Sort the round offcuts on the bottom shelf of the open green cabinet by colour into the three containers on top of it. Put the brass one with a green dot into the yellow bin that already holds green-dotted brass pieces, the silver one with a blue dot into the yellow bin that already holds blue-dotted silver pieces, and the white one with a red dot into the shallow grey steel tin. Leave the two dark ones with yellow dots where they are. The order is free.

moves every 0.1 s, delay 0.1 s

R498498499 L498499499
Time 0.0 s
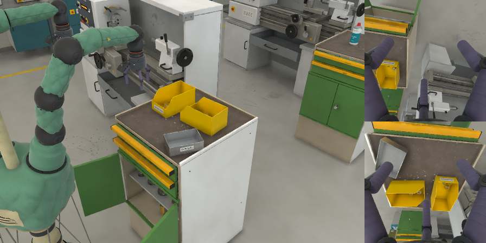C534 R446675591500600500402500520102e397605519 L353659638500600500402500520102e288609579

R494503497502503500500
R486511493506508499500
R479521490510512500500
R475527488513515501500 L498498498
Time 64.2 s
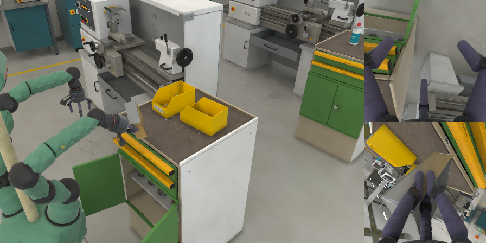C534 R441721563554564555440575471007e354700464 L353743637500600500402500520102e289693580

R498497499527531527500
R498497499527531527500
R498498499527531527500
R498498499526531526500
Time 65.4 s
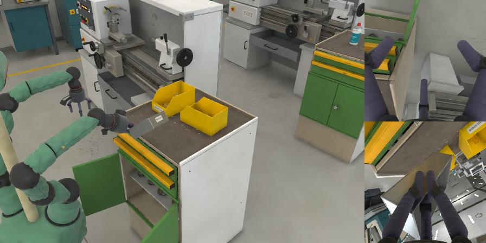C534 R441720564553564555439484578007e355701464 L353743638500600500402500520102e289693580

R512504509508512504500
R520507514509515503500
R524509517511517503500
R526510518512519503500
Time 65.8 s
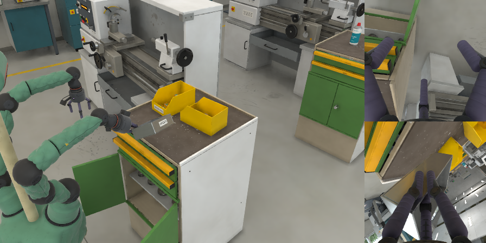C534 R446723568558563552454472584007e357699467 L353743638500600500402500520102e289693580

R526510518513519504500
R526510519513519503500
R526510519513519503500
R526510519513518502500
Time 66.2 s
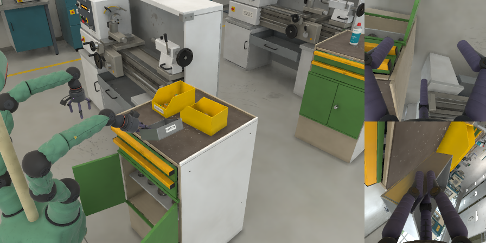C534 R456727575566559547476457587007e363696475 L353743638500600500402500520102e289692580

R527509519513518502500
R527509519514518502500
R527509519514519501500
R527510518514519501500
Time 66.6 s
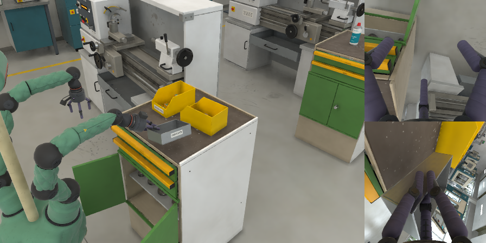C534 R466732582574555540498443582007e370695484 L353743638500600500402500520102e289692580

R527510518514518500500
R528513519514518500500
R527516518514517500500
R524520515511513500500
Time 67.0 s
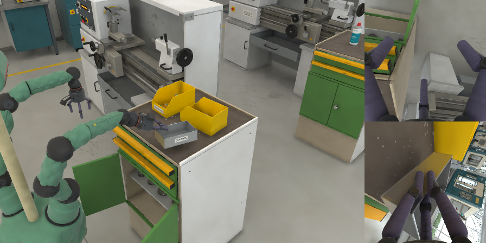C534 R476737589581550531517430569007e378696496 L353743637500600500402500520102e289692580

R519522511508509499500
R513522506
R508519502
R504511500
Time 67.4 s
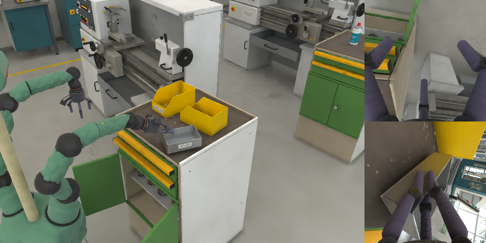C534 R483746593583548528524424560007e383698505 L353743638500600500402500520102e289692579

R501504499499501500523
hold
hold
hold
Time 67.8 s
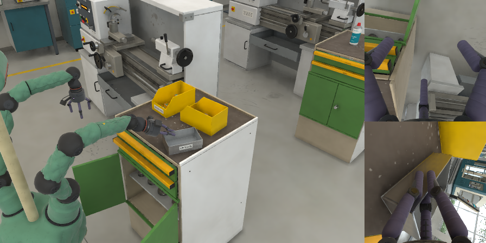C534 R484748593584548526524424560013e384699507 L353743638500600500402500520102e289692579

hold
hold
R498497499
R497491499
R496483498
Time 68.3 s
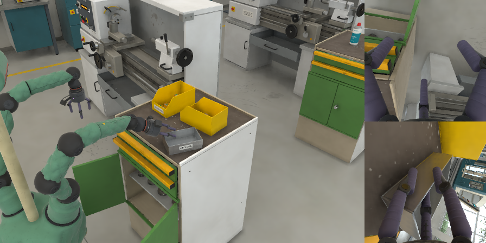C534 R484748593584548526524424560030e384699507 L353743638500600500402500520102e289692580

R492474497
R487469496
R482467494
R481469494
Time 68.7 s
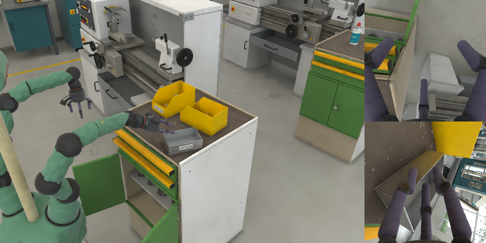C534 R482741593584548526524424560030e383698504 L353743638500600500402500520102e289692580

R486478495
hold
hold
hold
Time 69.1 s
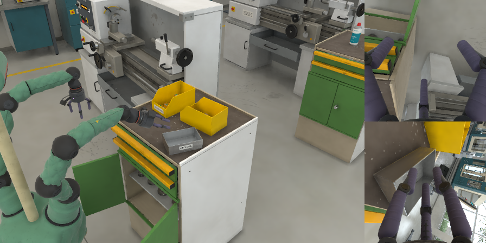C534 R477733591584548527524424560030e381697500 L353743637500600500402500520102e289692580

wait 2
R498498499
R497498499
hold
R497498499
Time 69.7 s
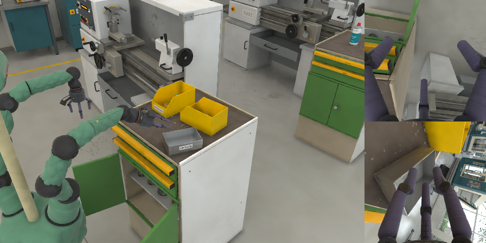C534 R477733591584548526524424560030e381697500 L353743638500600500402500520102e289692580

hold
hold
hold
R482502492500495504503
R464506484500490509506
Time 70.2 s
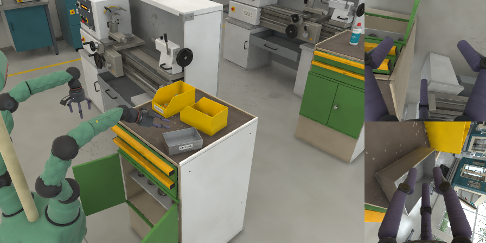C534 R476733591584548526524424560030e381697499 L353743638500600500402500520102e289692580

R447508476500486513500
R439510473499484515510
R437515472498483516500
R438520472496483517506
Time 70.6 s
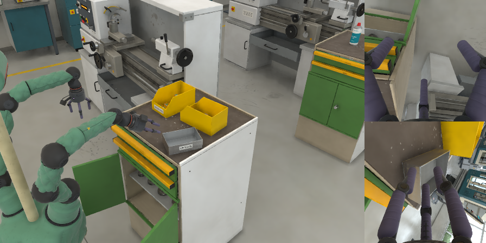C534 R461736584573558537525428564039e373698486 L353743637500600500402500520102e289692580

R441528471495484518500
R445535471493485518505
R453544472493486518500
R461551474492487517504
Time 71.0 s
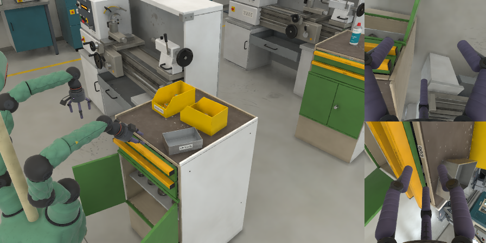C534 R441746574551573546525436573050e362700473 L353743637500600500402500520102e289693580

R472558476491490516500
R482563479491493514504
R492566482491496512500
R500567484491498510504
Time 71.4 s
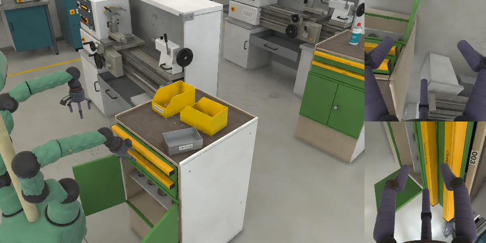C534 R430766566530585543526449582059e351697478 L353743638500600500402500520102e289693580

R505567486491499509500
R507567487492500508503
R508567488493501506500
R509567490494502504503
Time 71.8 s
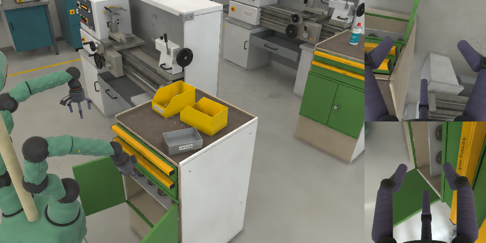C534 R431791561519592534530462587066e358692494 L353743638500600500402500520102e289692580

R509567493495503503500
R509567496496505501500
R509566498498506499500
R509566500499507498505
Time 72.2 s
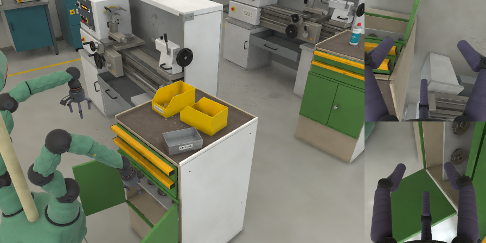C534 R435815559515595528534469589069e376694506 L353743638500600500402500520102e289692580

R509564502501508497500e547533526
R509561504502509496500e534541522
R507549505503508495500e511544513 Le501500501
R505535504503506495500e491541506
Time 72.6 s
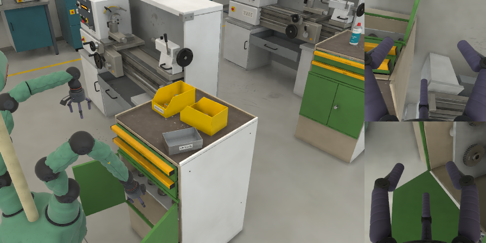C534 R438839559519595526542469585074e393705516 L353743638500600500402500520102e289693580

R504525503503505495500e482537501 Le502502501
R504522503502505496500e480535500
R505521503502505496500e486531501
R504520504503504497503
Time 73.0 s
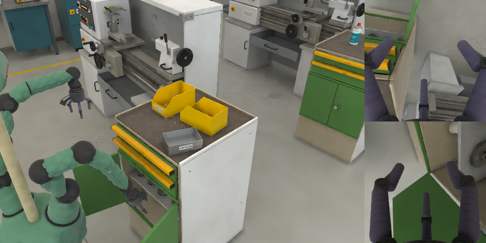C534 R439851561525593527546464581074e390719517 L353743638500600500402500520102e289693580

R501517505503503497500e505517505
R501515503503503497500e508514505
R502513501502503497500e509511504
R502512500501503497500e512510506
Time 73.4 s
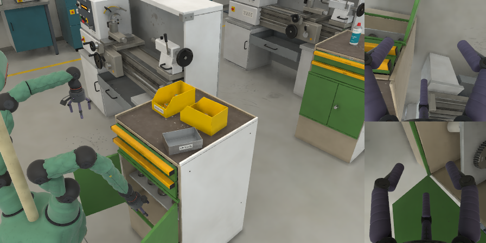C534 R441858563530591529548460578076e390726519 L353743638500600500402500520102e289692580

R502512502502503497500e513509506
R502512502502503497500e513509506
R501512502502503497500e512510506
R502512502502503498500e512511506
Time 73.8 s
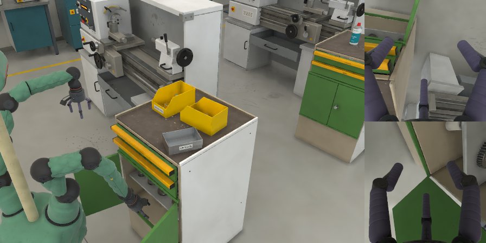C534 R441863563533590529550457575077e395729521 L353743638500600500402500520102e289692580

R501512502502503498500e514512507
R504520504504504496500e521520510
R505532507507506494500e529532514
R507543510509508493503e535547518
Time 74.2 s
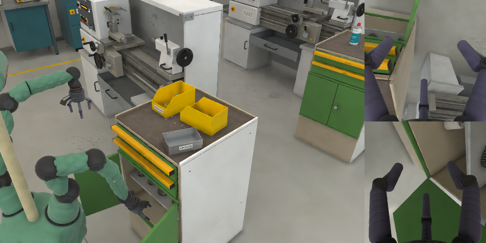C534 R443869564537588530552453572077e400733523 L353743637500600500402500520102e289692580

R509546512512508492500e535556517
R512546515513507491500e531561516
R515543518514506490504e524563514
R519540521515505489500e517565512
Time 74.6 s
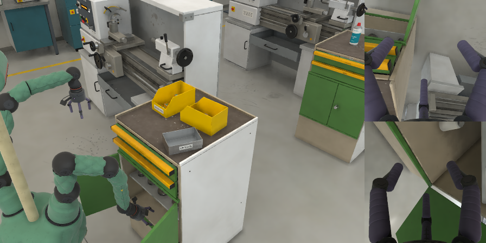C534 R446885569548580537553440560077e412751529 L353743638500600500402500520102e289692580

R523536524516504488500e509566510
R528530528517503487500e507563510
R532525531517501487500e506562510
R537518535516500486500e504559512
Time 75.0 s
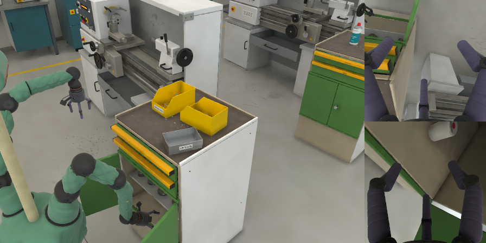C534 R455899577560564548547424545081e417774533 L353743638500600500402500520102e288692579

R542513539516499486500
R543507540515498485500
R542502538514498486500
R531499529510499490500
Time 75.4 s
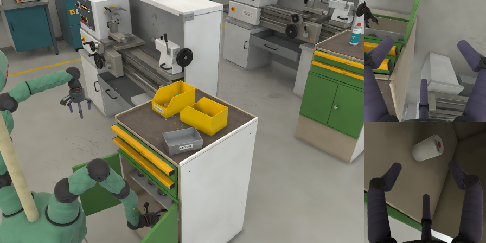C534 R469905590569543558532410529081e418793538 L353743638500600500402500520102e288692579

R518497516506499494500
R506497506
hold
hold
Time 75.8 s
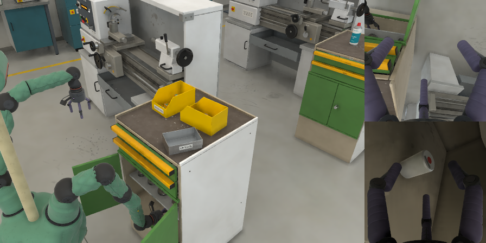C534 R477906598571531563523405521081e419802540 L353743638500600500402500520102e288692579

hold
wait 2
R502498500
hold
hold
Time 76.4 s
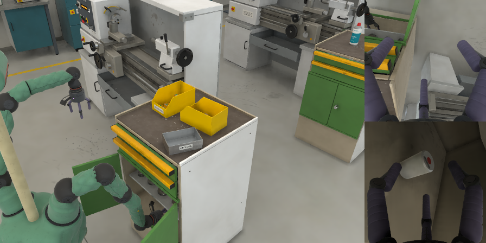C534 R477905598571531563523405521081e419802540 L353743638500600500402500520102e288692579

hold
R510501509
R520505518
R526506523
R524505522
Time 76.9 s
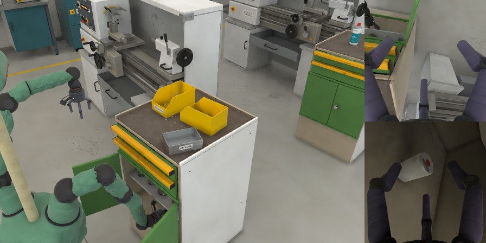C534 R481906601571531563523405520081e420804542 L353743637500600500402500520102e288692579

R521502520
R518500517
R511500510
hold
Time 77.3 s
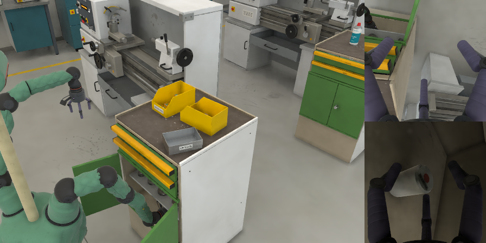C534 R489909608571531563523405520081e421809546 L353743638500600500402500520102e288692579

hold
R499497500500500500460
R499498500500500500460
R500498500500500500460
hold
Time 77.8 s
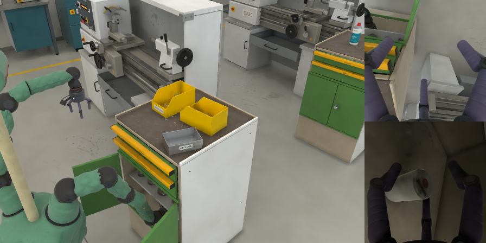C534 R490909610571531563523405521081e421810546 L353743638500600500402500520102e288692579

hold
R499498499500500500460
R499497500500500500460
R499497500500500500460
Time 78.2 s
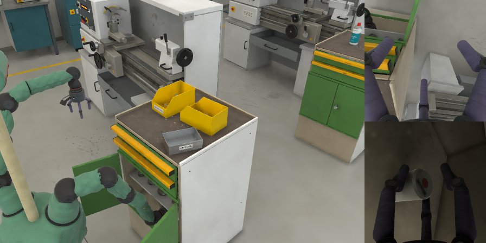C534 R491909610571531563523405521057e421810546 L353743638500600500402500520102e288692579

R499497500500500500460
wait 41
R499497499
R497493497
R493489494
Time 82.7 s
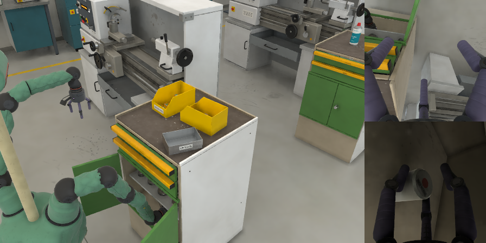C534 R490909610571531563524405521057e421809546 L353743638500600500402500520102e288692579

R489489490
R486492487
R488495490
R494496495
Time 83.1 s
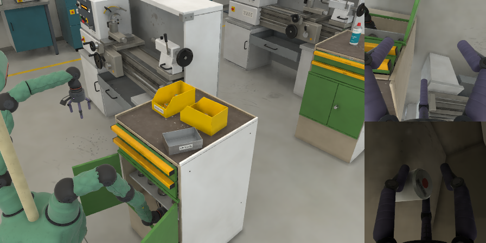C534 R487906606571531563524405521057e421805545 L353743638500600500402500520102e288692579

hold
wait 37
R497497498
R486496487500501500500
R472495475498501501500
